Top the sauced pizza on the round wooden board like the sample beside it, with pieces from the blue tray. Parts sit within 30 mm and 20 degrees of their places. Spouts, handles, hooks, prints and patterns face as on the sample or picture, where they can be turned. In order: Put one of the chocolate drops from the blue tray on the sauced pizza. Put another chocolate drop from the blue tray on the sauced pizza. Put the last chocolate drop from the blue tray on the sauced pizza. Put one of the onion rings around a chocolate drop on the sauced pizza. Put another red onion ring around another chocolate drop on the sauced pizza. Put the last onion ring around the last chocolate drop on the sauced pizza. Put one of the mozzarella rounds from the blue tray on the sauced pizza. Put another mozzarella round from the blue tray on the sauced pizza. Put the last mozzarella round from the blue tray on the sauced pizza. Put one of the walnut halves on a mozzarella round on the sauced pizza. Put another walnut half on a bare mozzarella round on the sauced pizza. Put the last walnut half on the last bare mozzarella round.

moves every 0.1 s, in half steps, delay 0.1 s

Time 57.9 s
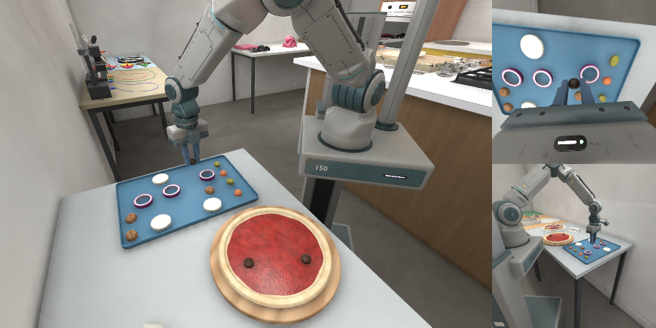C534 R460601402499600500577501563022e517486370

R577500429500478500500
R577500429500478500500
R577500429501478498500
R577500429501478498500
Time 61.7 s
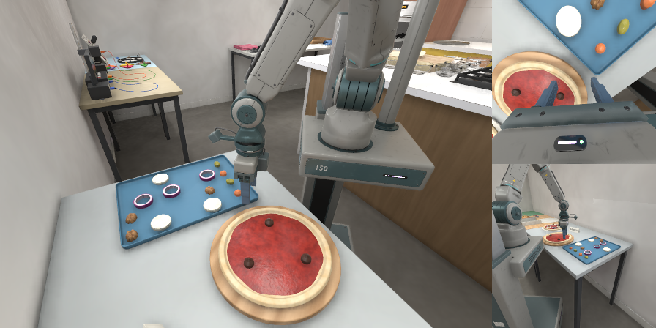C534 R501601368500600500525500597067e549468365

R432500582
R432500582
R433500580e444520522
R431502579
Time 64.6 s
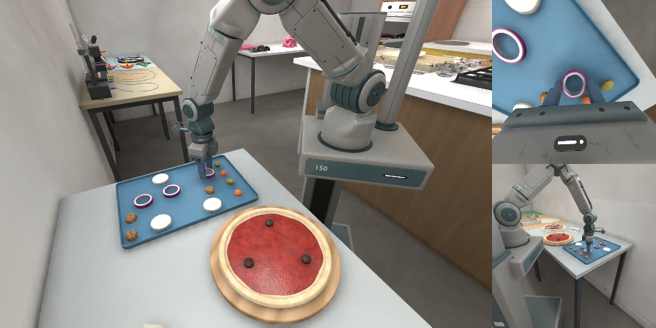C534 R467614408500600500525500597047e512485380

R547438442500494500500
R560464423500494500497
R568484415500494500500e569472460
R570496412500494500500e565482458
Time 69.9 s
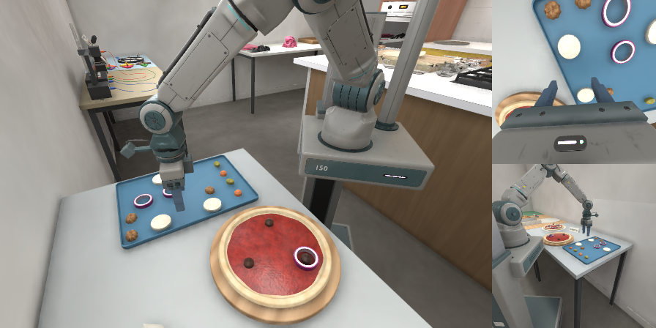C534 R456601362501600500477500597067e524486362

R405502547499492502500
R407506543502492501500
R412524539502490501500
R426542534499490502500
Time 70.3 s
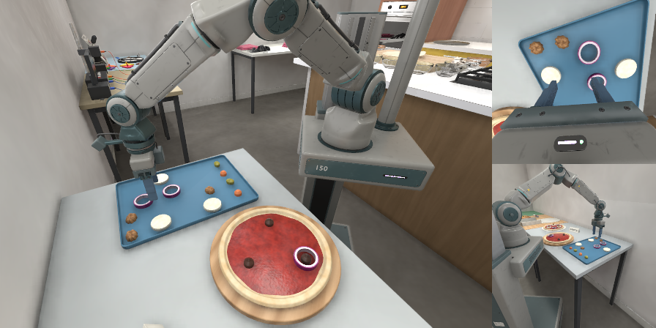C534 R435602372501600500470500596067e510497368

R453548523499492502500
R479540510499492502500
R494524501
hold
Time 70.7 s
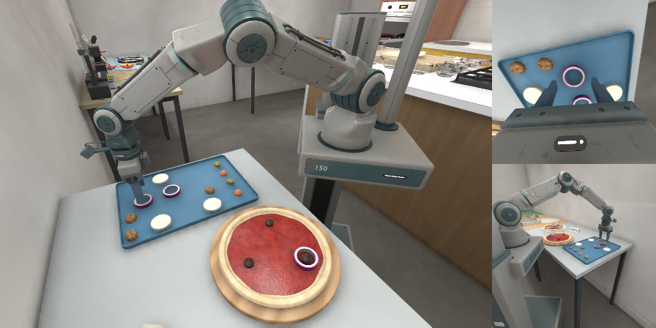C534 R424611377501600500464500593067e500508373

hold
hold
hold
hold
R501510498500486500500
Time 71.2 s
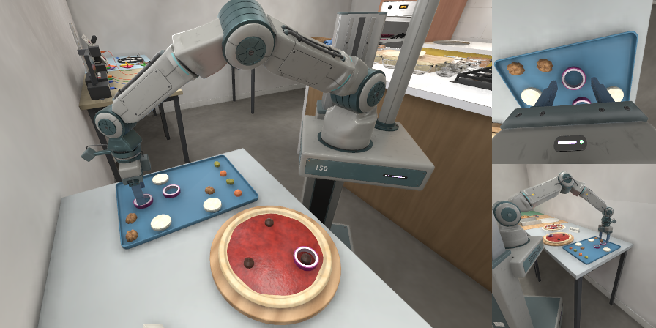C534 R424612377500600500463500593067e500509373

R499520497503474499500
R498524499503478499500
R499522497500490500500
R500516500
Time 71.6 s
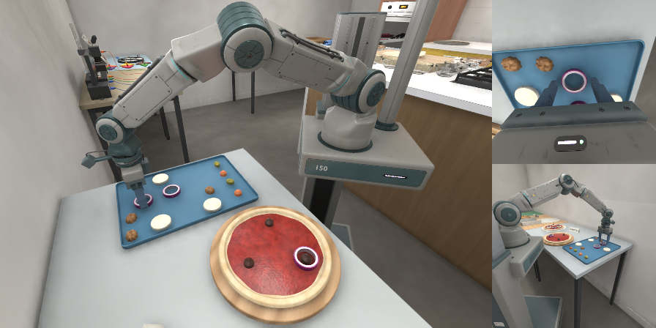C534 R424615377500600501451499587067e499511373

R502510501500500500483
R500506500
hold
hold
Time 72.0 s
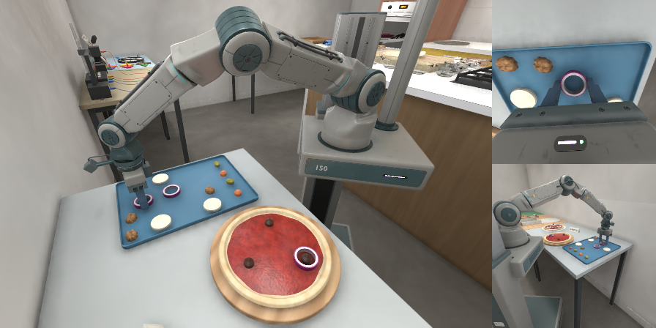C534 R424618376500600501450500587050e498512373

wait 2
R502498501
R502484501
R501466498
R511442491
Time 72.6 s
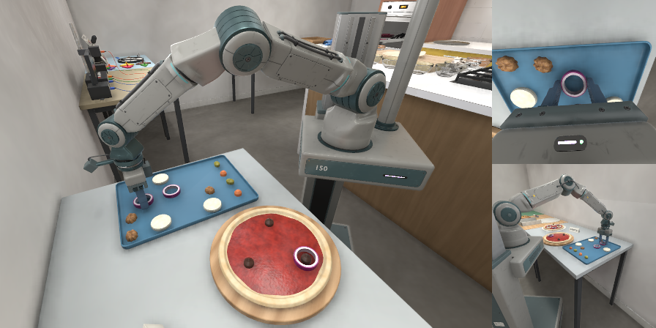C534 R424617377500600501451500587050e499511374

R527428482
R551436467
R570458454e561440464
R580480443
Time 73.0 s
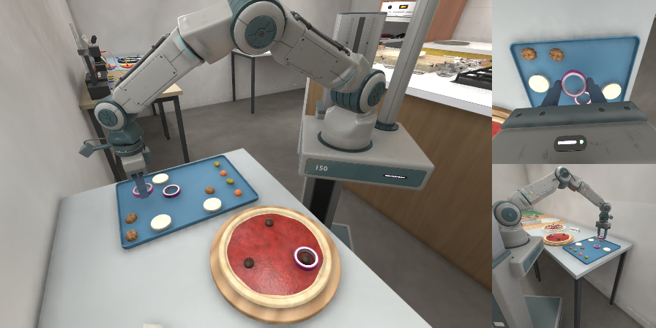C534 R430604373500600501451500587050e506500371

R584492441
R586498442
R586500442
R586500442
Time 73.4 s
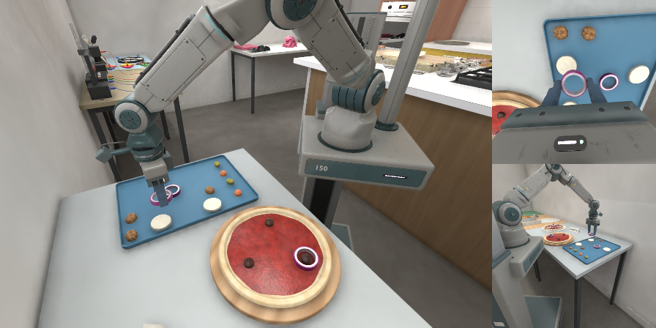C534 R448601360500600501451499587050e519490364

R586500442
R586500442
R586500442
R586500442498500499500e560480476
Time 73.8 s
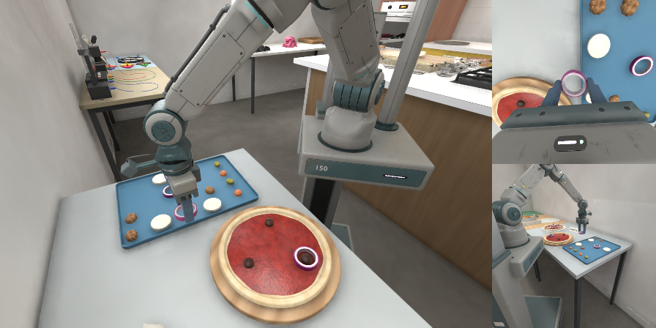C534 R466601348500600501450499587050e531484358

R586500442
R586500442
R586502442
R584508444
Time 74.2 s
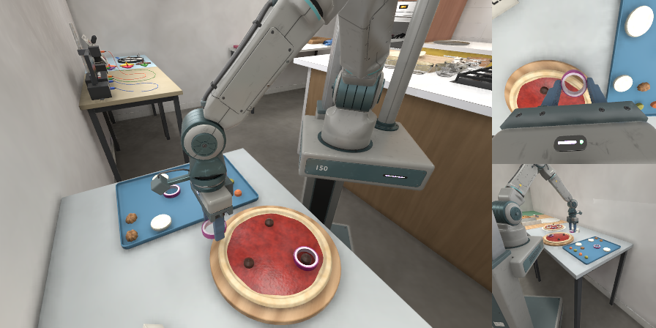C534 R485601335500600500451500587050e544480353

R577514448
R555522462
R531526480
R513518492
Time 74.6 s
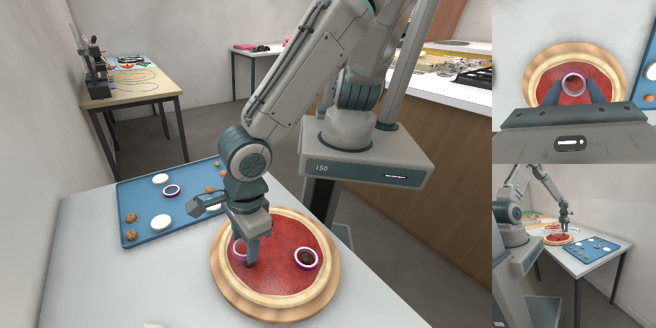C534 R501604324500600501450500587050e554479349

R504506498
hold
hold
R498512499
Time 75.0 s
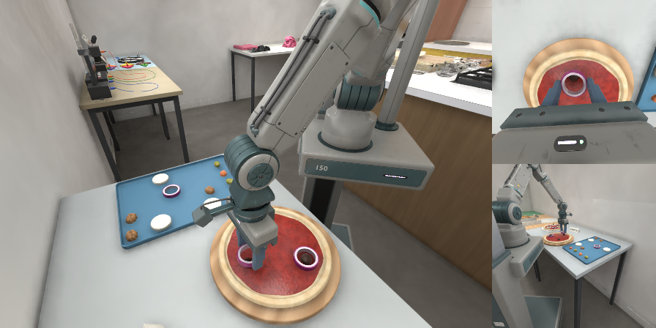C534 R502606323500600500451500587050e554480348

R498524499
R497528501
R497524501499500502500
R500518500
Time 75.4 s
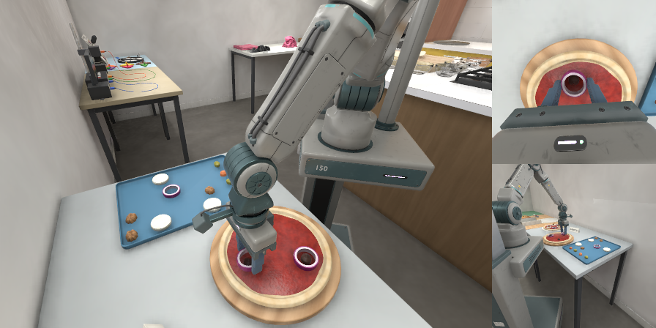C534 R502610323500600501451500587050e552483346

R500510500500500500512
hold
hold
hold
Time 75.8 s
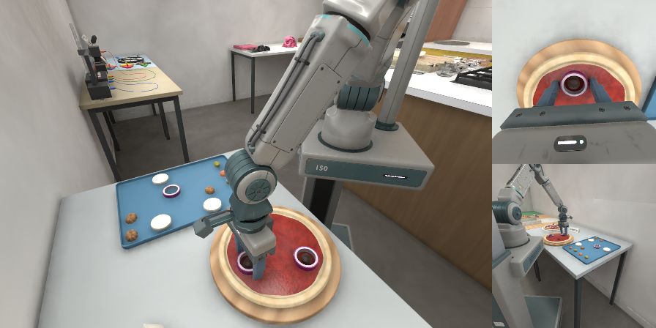C534 R502613323500600500451500587062e551484346

R500498500
R500484500
R497466505
R480450522500494500500
R461446543500488500500
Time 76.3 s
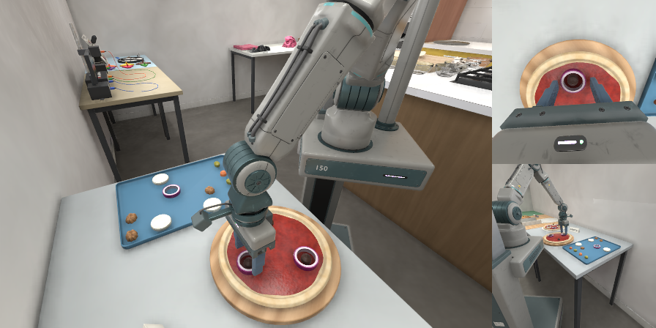C534 R501608324500600500450500587062e552482347

R440462563500484500500e471478538
R430482573500484500505e456490533
R428496577500484500500
R427498578500484500500
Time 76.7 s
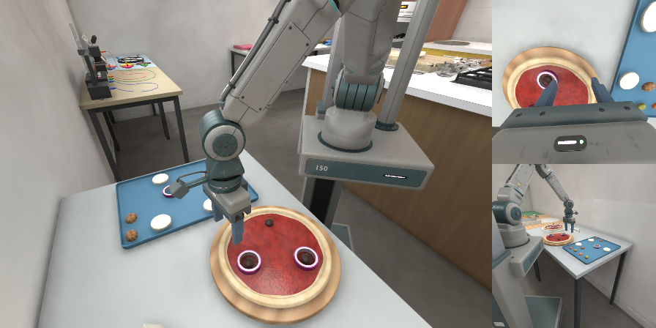C534 R488601338500600500440500580067e546477355

R427500578500484500500
R427500578502484501500
R427500578502482501500
R427500578500482500500
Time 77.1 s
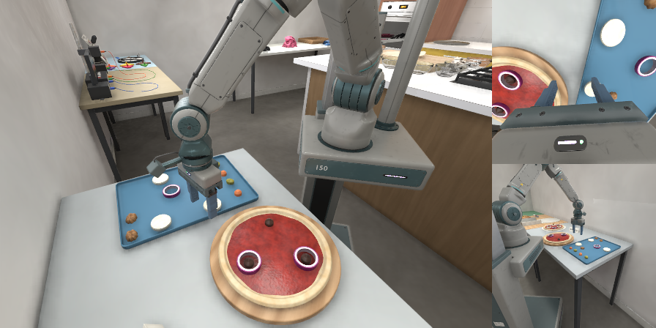C534 R472601355500600500431500572067e534478363

R427500578500484500500
R427500578502484501500
R428502577502484501500
R428506577500484500500e448528537
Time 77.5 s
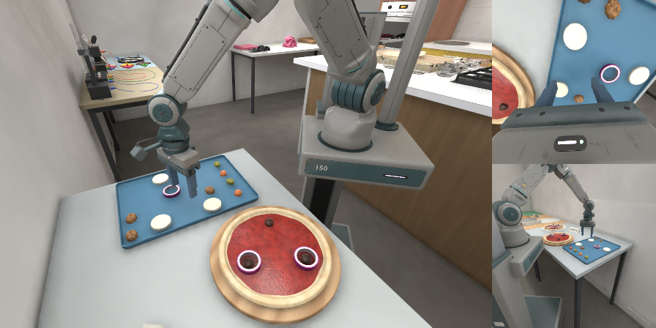C534 R456601372500600500422500563067e522481372

R433524573500484500500
R443542563500484500500
R464548538500484500500
R483542518501486503500
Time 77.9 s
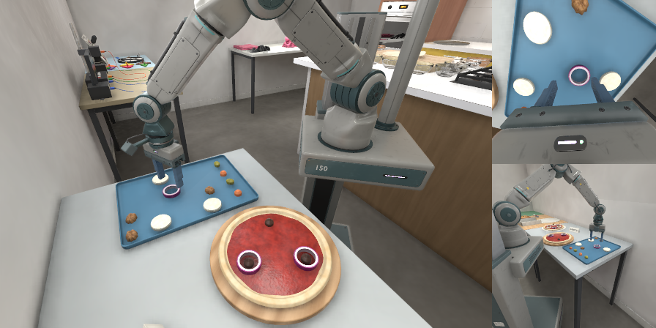C534 R443608387501600500415501553067e509488380

R495524504501490503500
hold
hold
hold
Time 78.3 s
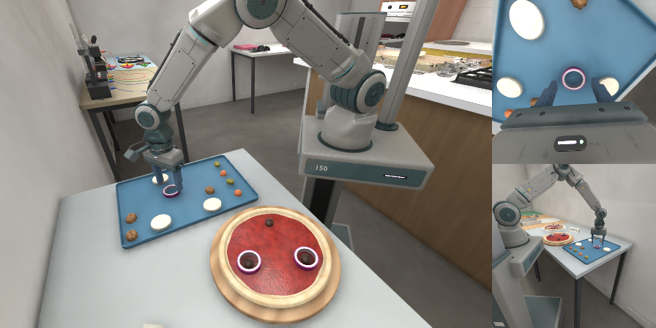C534 R442612388500600500412500547067e506492382

hold
hold
R501510498
R501520498
R501526498
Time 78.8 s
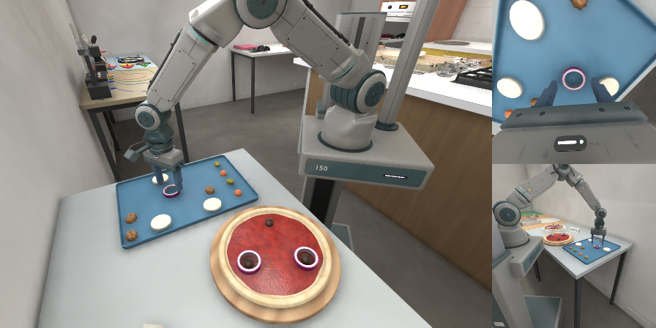C534 R442613388500600500412500547067e505493382

R500524500
R500516500
R500508500500500500483
R500504500
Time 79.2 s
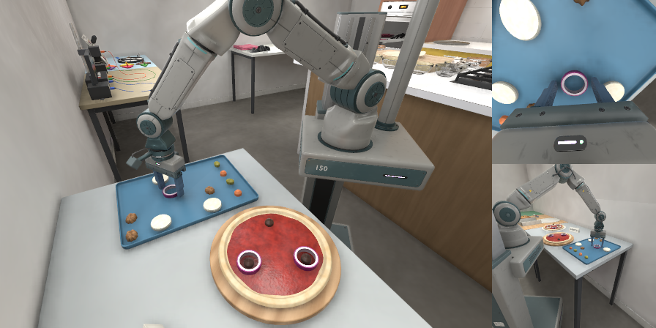C534 R442617387500600500412500547067e504495382

R500502500
R500502500500500500497
hold
hold
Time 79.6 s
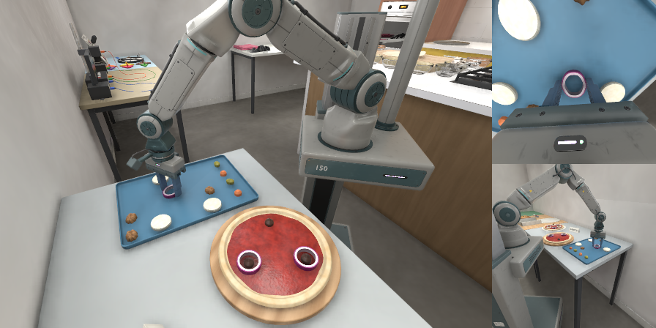C534 R442618387500600500412500547047e503496382

R500498500
R500486500
R503470499
R513444495500500500503
R526428486
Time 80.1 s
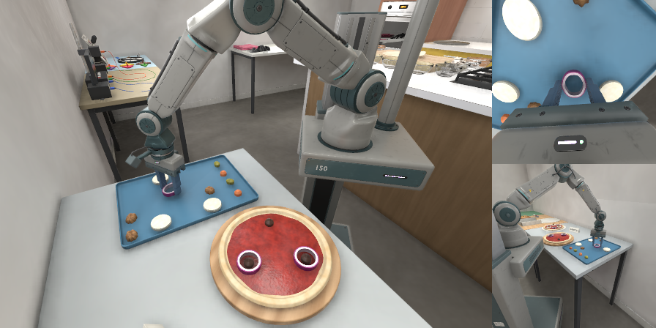C534 R442615387500600500412500548047e505494382

R551436475500498500500
R574456463500498500497
R587476458500498500500
R591490456501498498509e557462476
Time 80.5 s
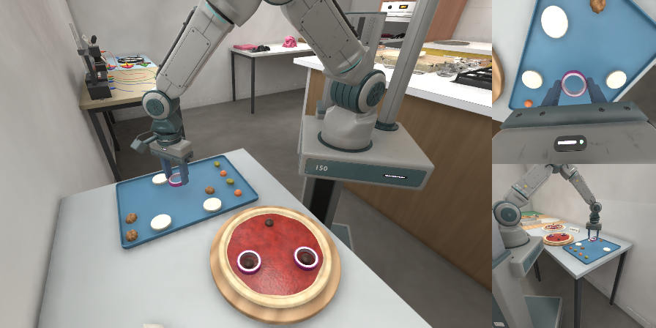C534 R452602382499600500412500547050e516481381

R589498454499498497500e554470474
R590500453498498499500e552470480
R592500454500498500500
R592500454500498500500
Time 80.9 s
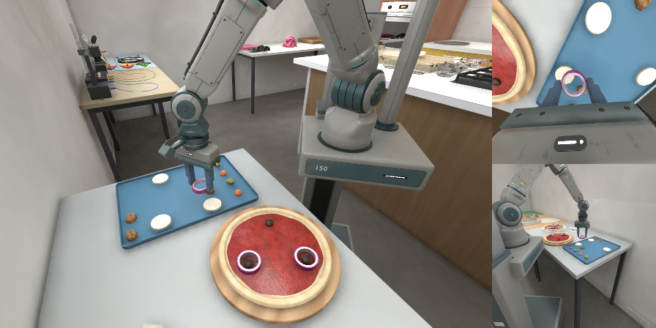C534 R472601372500600500411500545050e528474376

R592502454
R591500456501498498500
R592500454501496498500
R590502453
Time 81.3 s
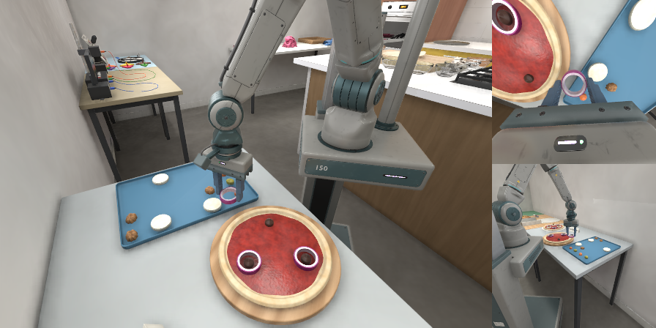C534 R492601363500600500410500544050e540468373

R589508454498498499500
R581514459498498499500
R556520471
R533526484500498500500
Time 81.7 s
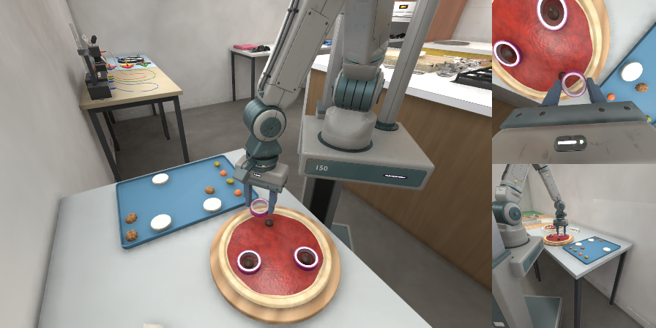C534 R511603353500600500410500543050e549466369

R515518493
hold
hold
hold
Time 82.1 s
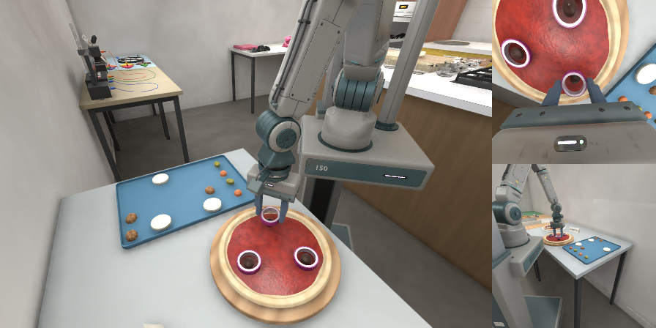C534 R515606351500600500409500542050e550467367

hold
hold
R499512502500498500500
R501524503
R499530502
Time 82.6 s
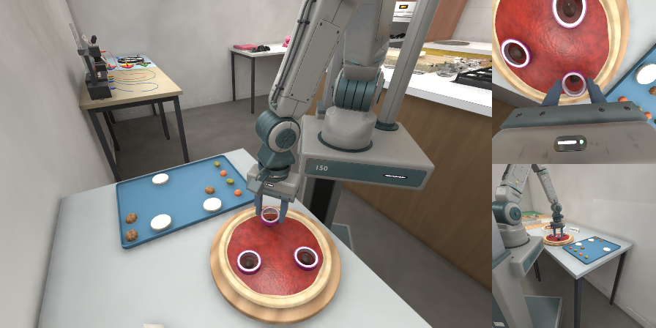C534 R515607351500600500409500541050e549468366

R500528500
R500518500
R500508500500500500512
R500504500
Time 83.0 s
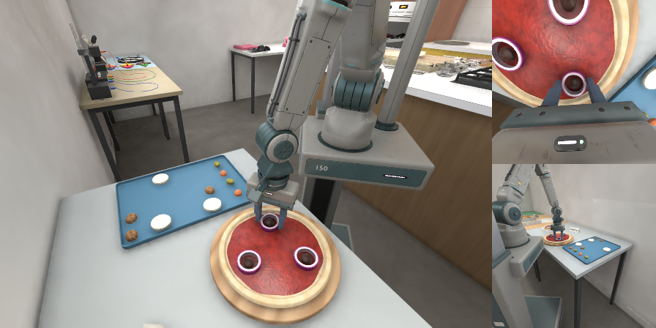C534 R515612351500600500409500541050e544471364

hold
hold
R500496500
R500482500
